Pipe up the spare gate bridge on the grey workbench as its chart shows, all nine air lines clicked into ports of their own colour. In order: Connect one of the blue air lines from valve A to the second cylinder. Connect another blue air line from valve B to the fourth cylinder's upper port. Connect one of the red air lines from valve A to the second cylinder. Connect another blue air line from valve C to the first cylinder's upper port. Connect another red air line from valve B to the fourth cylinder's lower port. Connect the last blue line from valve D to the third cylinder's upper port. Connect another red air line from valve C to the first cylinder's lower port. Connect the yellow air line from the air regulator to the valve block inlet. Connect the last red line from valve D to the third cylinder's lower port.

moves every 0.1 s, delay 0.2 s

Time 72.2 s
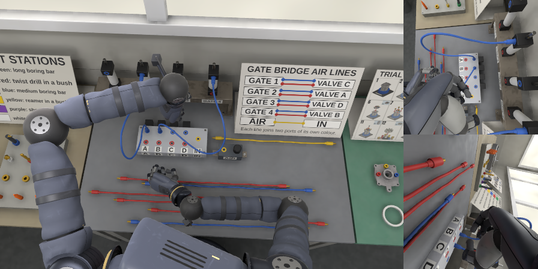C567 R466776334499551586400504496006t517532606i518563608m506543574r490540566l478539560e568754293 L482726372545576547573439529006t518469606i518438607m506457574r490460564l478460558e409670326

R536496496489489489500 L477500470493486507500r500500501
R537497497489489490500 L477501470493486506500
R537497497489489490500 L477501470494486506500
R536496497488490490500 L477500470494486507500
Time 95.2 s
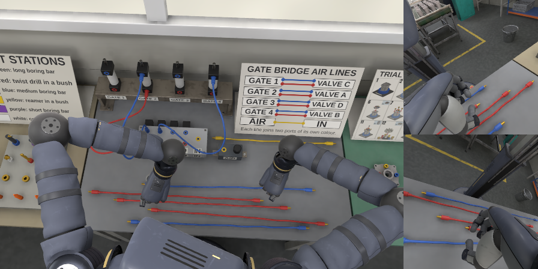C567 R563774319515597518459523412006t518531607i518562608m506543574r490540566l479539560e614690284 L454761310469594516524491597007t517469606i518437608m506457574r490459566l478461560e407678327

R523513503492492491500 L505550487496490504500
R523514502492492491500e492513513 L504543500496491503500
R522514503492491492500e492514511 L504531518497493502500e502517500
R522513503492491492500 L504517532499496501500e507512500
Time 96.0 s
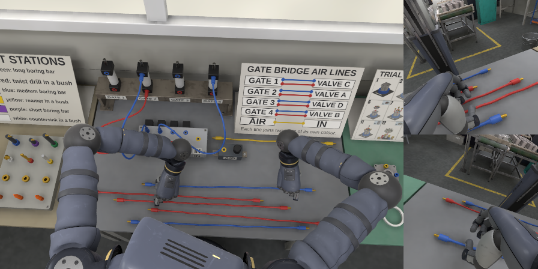C567 R584786321535594500486505401006t518531607i518562608m506543574r490540566l479539560e606696296 L457789318459591501504500600007t517469606i518437608m506457574r490459566l478461560e418701330

R505503500 L501499510
hold
hold
R501501500t500499500i500501500 L498501499t500501500i500499500
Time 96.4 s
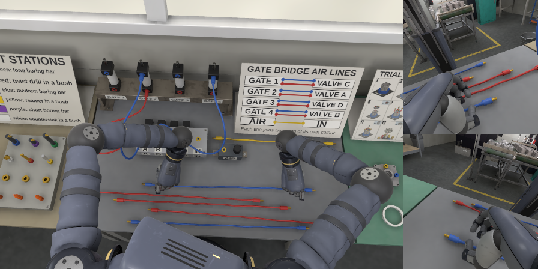C567 R588789321540591497492500400006t518531607i518562608m506543574r490540566l479539560e603698299 L457788327460591501504500600007t517469606i518437608m506457574r490459566l478461560e421702331

R506505500t500498500i500503500 L493505499500501500500t500502500i500498500
R512509500 L487509499500502500500
R517511500t500498500 L483512498
R517511500501499500500e505511493 L482514498500502500500
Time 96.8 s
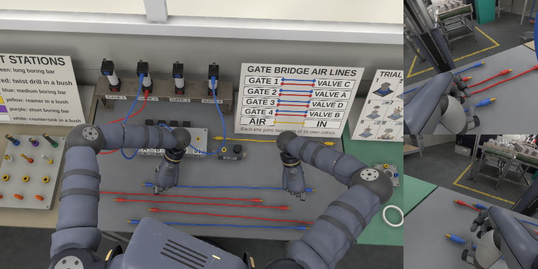C567 R590790321540591497492500400008t518530606i518564608m506543574r490540566l479539560e603699299 L455790326460591502505500600009t517470606i518436608m506457574r490459566l478461560e420702331

R511513500 L488515499
R504515500 L496515499
R500514500 L500513500
R499511500 L500511500
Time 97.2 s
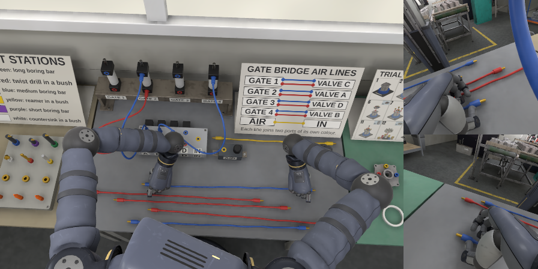C567 R596796321540591498493501400010t518529606i518565608m506543574r490540566l479539560e605702297 L449796326460591503507500600010t517471606i518435608m506457574r490459566l478461560e417704330

R499506500 L500507500
R499503499 L500504500
R500502500
Ri499500500
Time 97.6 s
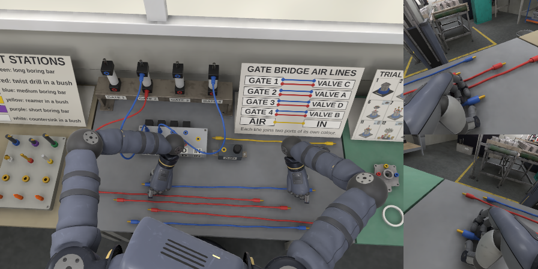C567 R596800321540591498493501400010t518529606i518565608m506543574r490540566l479539560e603705298 L449800326460591502507500600010t517471606i518435608m506457574r490459566l478461560e418708329

L500502500501500500500
Rt499500500 Li499500500
hold
Rt499504501i500496501 Lt500496500i500504500
Rt500505500 Lt500495500
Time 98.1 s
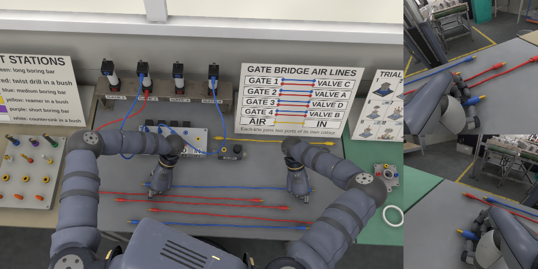C567 R596800321540591498493501400010t518529606i518565607m506543574r490540566l479539560e603705298 L450800326460591503507500600010t517471606i518435608m506457574r490459566l478461560e418708329

Ri501495500 Li500504500
Ri501495500 Li500505500
Ri501495500 L500503502
Rt500500499i500498499 Lt500499500i500500499
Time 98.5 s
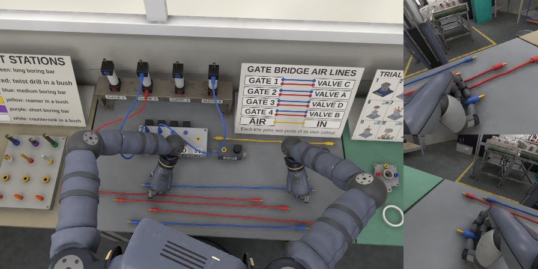C567 R596800321540591498493501400004t518533606i518561608m506543574r490540566l479539560e603705298 L449800325460591503507500600005t517467606i518437608m506457574r490459566l478461560e418708329

Rt500508495i501492495m500500498r500500498l500500498 Lt500498500i500500499
Rt502516491i503486491m500500497r500500497
Ri503486491m500500497r500500497l501500497 Lt500498500i499500500
Rt502513494i503487494m500500497r500500497 Lt500498500i499500500
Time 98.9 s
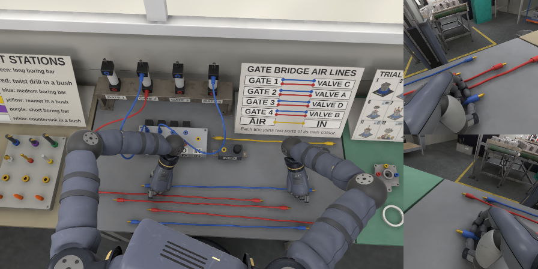C567 R596800321540591498493501400002t518534605i519558607m506543573r490540566l479539559e603706298 L449800325460591503507500600004t517465606i518436608m506457574r490459566l478461560e418708329

Ri502488495m500500497r500500497l501501497
Rt501508497i502492497m500500497r500500497 Lt500501500
Rt501509496i502491496m500500497r500500497l500500498 Lt501497497i501507497m500500499r500500499l500500499
Rt501512494i502489494m500500497r500501497l500500498 Lt502489493i503514493m500500497r500500497l501500497
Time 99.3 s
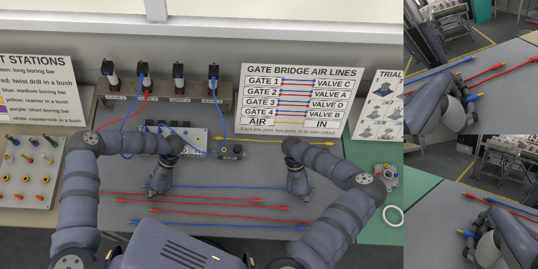C567 R596800321540591498493501400000t518535605i518557607m506543569r490540562l479539556e603706298 L449800326460591503507500600002t517463606i518435608m506457574r490459566l478461560e418708329

R500500500t501514493i502487493m500500497l500500498 L500501501t503483489i504519489
R500495500t502516491i503485491m500500497r500501498l500501498 L500497501m500500497r500500497l501499497
R499490501t502515492i503486492m500501498r500501498l500501498 L500491501t502485491i503517491m500500497r500500497l501499497
R497484501t501510495i502490495m500501498r500501498 L502484500m500500497
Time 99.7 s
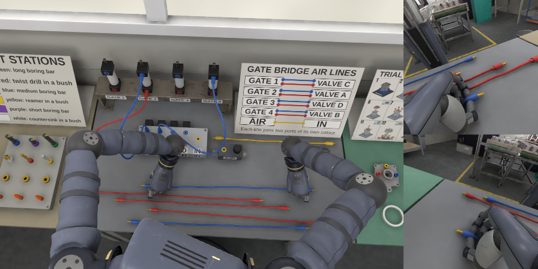C567 R596800321540592498493501400000t518535605i518557607m506543565r490541558l479540553e603705298 L450800325460591503507500600000t518461604i519438606m506457571r490459564l479461557e418708329

R497481499t501507496i501493496l500501499 L503481500m500500497r500500497l500500498
R498487499m500501499r499501499l500501499 L502488499t502485490m500500497l500500498
Rt501508496r499502499 Lm500500497r500500497l500500498
L500500500
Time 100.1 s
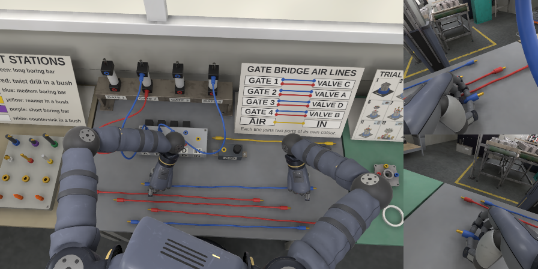C567 R595794321540591498493501400001t518535606i518557607m506544563r490542556l478541551e605702296 L450794326460591503507500600000t518461605i518439606m507457568r490459561l479460554e417704330

Lm500499498r499499498l500499498
L500501500
L500510500
L500518500m500499498r500499499l500499499
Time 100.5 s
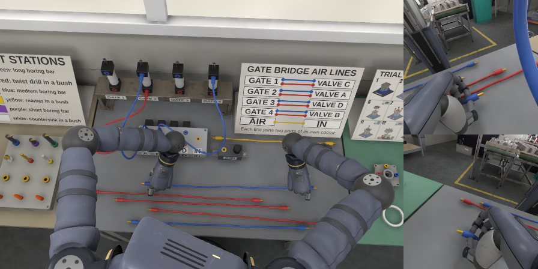C567 R595793321540591498493501400002t518534606i518558607m506545562r490543555l478542550e605702296 L450793326460591503507500600000t518461605i518439606m507456565r490459558l479460552e416703330

L500514500
hold
hold
hold
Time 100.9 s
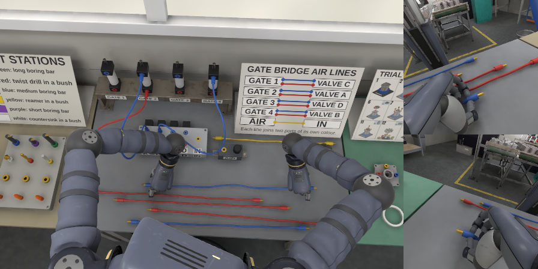C567 R595793321540591498493501400002t518534606i518558607m506545562r490543555l478542550e605702296 L450798326460591503507500600000t518461605i518439606m507455563r490458556l478458551e418707330

hold
L500500500t501492496i502509496
Lt500500501i500501500
Lt500501500i500499500
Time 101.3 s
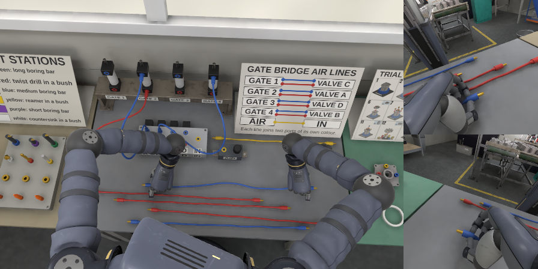C567 R595793321540591498493501400002t518534606i518558607m506545562r490543555l478542550e605702296 L450798326460591503507500600000t518461605i518439606m507455562r490458556l478458551e418707330

Lt500503501i499497500
Lt500502499
hold
R500499500 Lt500504501m500501504r500501502l500501501
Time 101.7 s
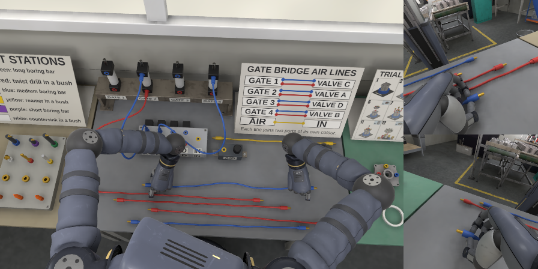C567 R595793321540591498493501400002t518534606i518558607m506545562r490543555l478542550e605702296 L450798326460591503507500600003t518464606i518437607m507455562r490458556l478458551e418707330

Lt500505502m500501506r500501506l500502505
Lt500505501m500500506r500501506l500502504
Li500500501m500500506r500501503l500500504
Lm500500506r500500502l501501504
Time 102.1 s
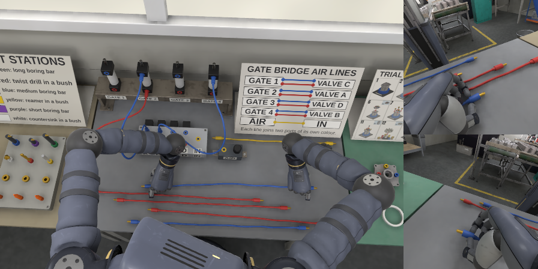C567 R595793321540591498493501400002t518534606i518558607m506545562r490543555l478542550e605702296 L450798326460591503507500600007t518468606i518436607m507456566r490459559l478459552e418707330

Lt499501500m500501505r500500502l501501504
L503493498500499500500r500499503
L508481494500498500500r500500502
L513476491500497500500r500500502l500500501
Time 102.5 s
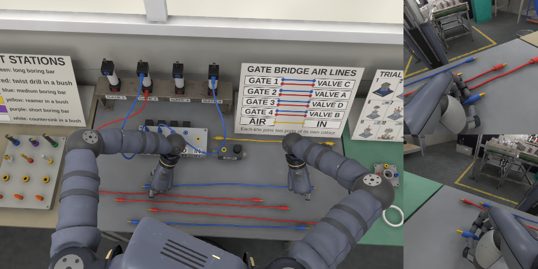C567 R595793321540591498493501400002t518534606i518558607m506545562r490543555l478542550e605702296 L450798326460591503507500600010t518470606i518435608m507456573r490460563l479461558e418707330

L518479488500495500500
L515487490
L507495495499498500500
L502499499
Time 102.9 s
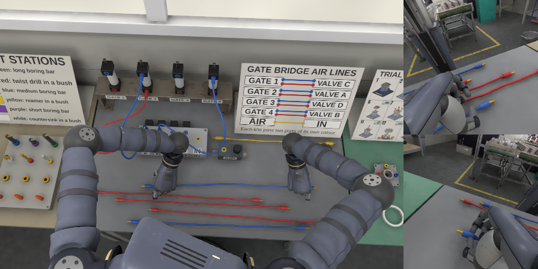C567 R595793321540591498493501400002t518534606i518558607m506545562r490543555l478542550e605702296 L456790322459591501502499600010t517471606i518435608m507457574r490459566l479461560e418702330

hold
hold
hold
hold
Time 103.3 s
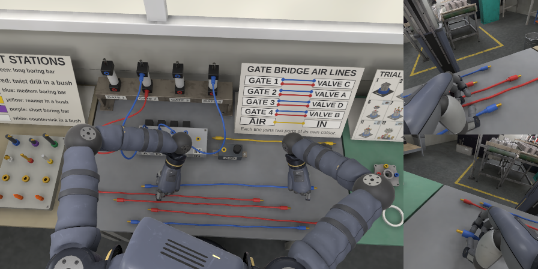C567 R595793321540591498493501400002t518534606i518558607m506545562r490543555l478542550e605702296 L458788321459591500501500600010t517471606i518435608m507457574r490459566l479461560e419702330

hold
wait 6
L492505503
L484510506500499500500
L480513508
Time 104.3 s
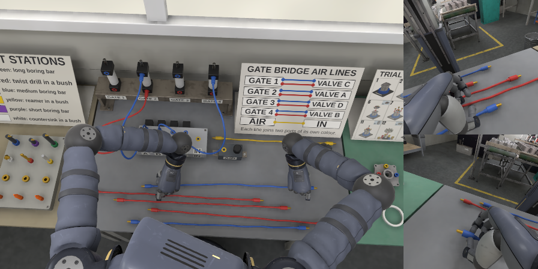C567 R595793321540591498493501400002t518534606i518558607m506545562r490543555l478542550e605702296 L457789321459591500501500600010t517471606i518435608m507457574r490459566l479461560e419702330

L481513508501499500500
L488515505
R500500500 L496516502
L500513500
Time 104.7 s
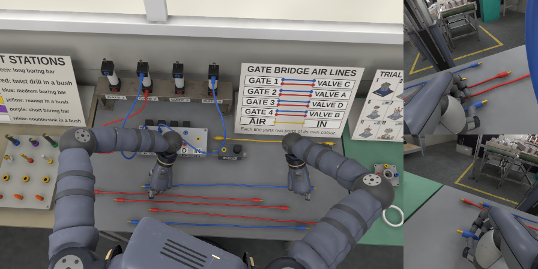C567 R595793321540591498493501400002t518534606i518558607m506545562r490543555l478542550e605702296 L449794324459591500499500600010t517471606i518435608m507457574r490459566l479461560e414704329

L501510500
L500507500
L500504500i500499500
L500503500500500500500
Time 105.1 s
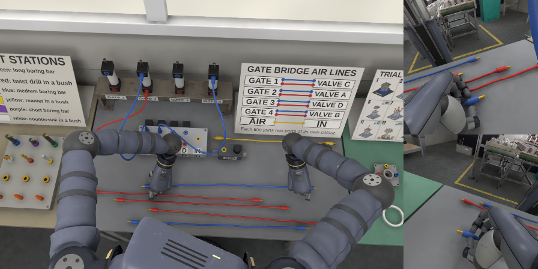C567 R595793321540591498493501400002t518534606i518558607m506545562r490543555l478542550e605702296 L449800324459591500499500600010t517471606i518436608m507457574r490459566l479461560e415708329

hold
Li499499501
hold
Li499499501
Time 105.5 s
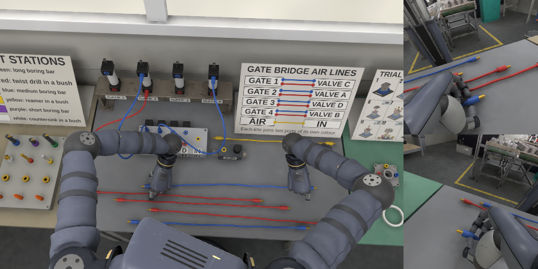C567 R595793321540591498493501400002t518534606i518558607m506545562r490543555l478542550e605702296 L449800324459591499499500600010t517471606i518436607m507457574r490459566l479461560e416708329

Lt501496500i500503501
Lt500495500i500504501
hold
L499503501i499500500
Lt500498500i500499500
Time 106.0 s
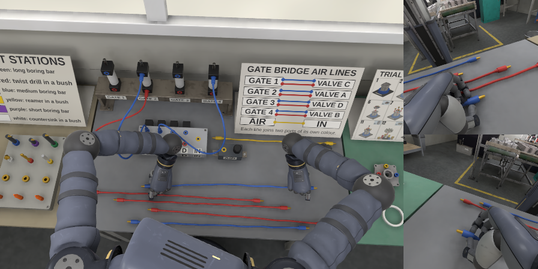C567 R595793321540591498493501400002t518534606i518558607m506545562r490543555l478542550e605702296 L449800324459591499499501600006t518468606i518437608m507457574r490459566l479461560e416708329

hold
Lt500498500
Lt500498500
hold
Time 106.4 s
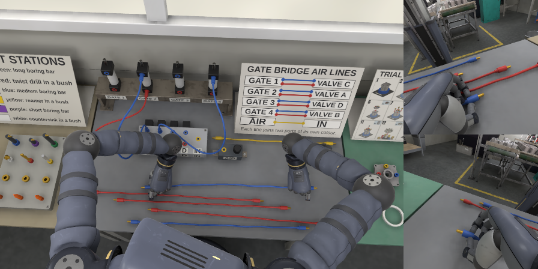C567 R595793321540591498493501400002t518534606i518558607m506545562r490543555l478542550e605702296 L449800324459591499499501600003t517465606i518437608m507457574r490459566l479461560e416708329

Lt500503500
Lt501495496i501507497m500500499r500500499l500500499
Lt502487492i502514493m500500497r500500497l501500497
L499502501t502482488i503519489
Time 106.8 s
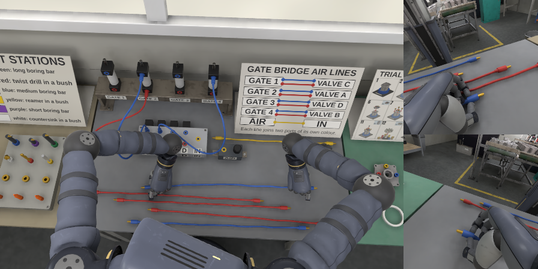C567 R595793321540591498493501400002t518534606i518558607m506545562r490543555l478542550e605702296 L449800324459591499499500600003t517464607i518436608m507457574r490459566l479461560e416708329

L500497502t502484490m500500497r500500497l501499497
L500491502i503517491m500500497r500500497l501499497
L501485500m500500497
L503481499m500500497r500500497l500500498e499486502
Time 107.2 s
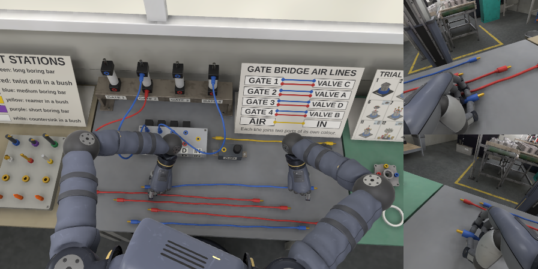C567 R595793321540591498493501400002t518534606i518558607m506545562r490543555l478542550e605702296 L449799324459591499499500600000t518462604i520439606m507457571r490460563l479461557e416708329

L502487499m500500497l500500498e501488502
L501495500m500500497r500499497l500500498e502497501
hold
Lm500500497r499499498l500499499
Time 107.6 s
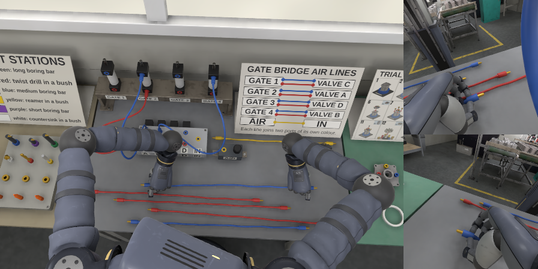C567 R595793321540591498493501400002t518534606i518558607m506545562r490543555l478542550e605702296 L450793324459591500499500600000t517462605i519439607m507457567r490460559l479460554e415703330

hold
L500500499
Lm500498499r500499499l500499499
hold
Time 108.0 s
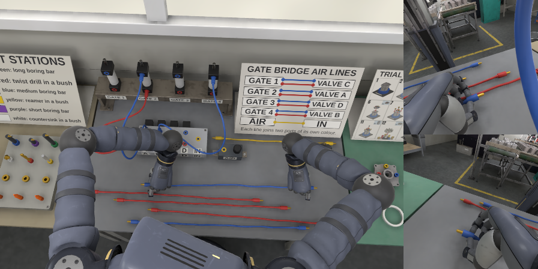C567 R595793321540591498493501400002t518534606i518558607m506545562r490543555l478542550e605702296 L450793325459591500499500600000t517462605i519439607m507457564r490459557l479459552e415703330

hold
R495485500503504503500 L501494488501502499500
R490469501507507506500 L502487476501503498500
R487459501510509508500t501509496i502492496 L503482467502504498500
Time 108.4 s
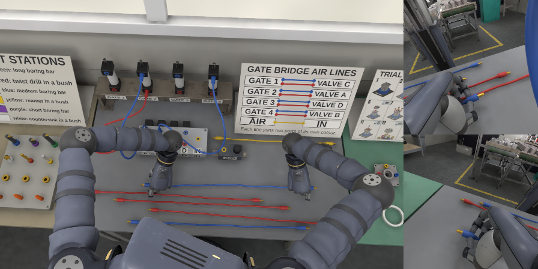C567 R594792321540592498492501400002t518534606i518558607m506545562r490543555l478542550e605702296 L450793324459591500499500600000t517462605i519440607m507455563r490458556l478458551e415703330

R485455500510511509500e519479474 L503479464502505498500
R485454501510511510500t501511494i502490494e516480471 L502475467503507497500
R485455502511511510500t502513493i502488493e515483471 L499471476503509496500
R482460501510511510500t502515492i502486492 L494467491504511495500
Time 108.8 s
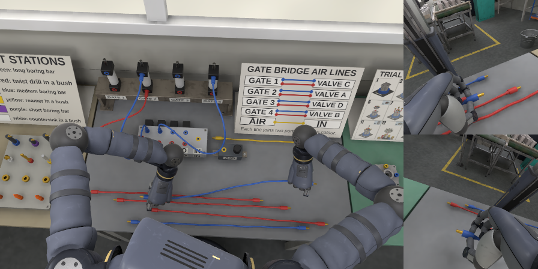C567 R588774322528596507477514404002t518535606i519558607m506545562r490543555l478542550e613694286 L452784310463593506507496600000t517462605i519440607m507455563r490458556l478458551e411697329

R478466501510511510500t502517491i503485491 L490465506504512495500
R470479502510511510500t503519489i504483490 L487465515504512495500
R462491504511511510500i503483489 L486466520505512494500
R456502504511510510500t503520488i504482488 L487467522505513494500e477471486
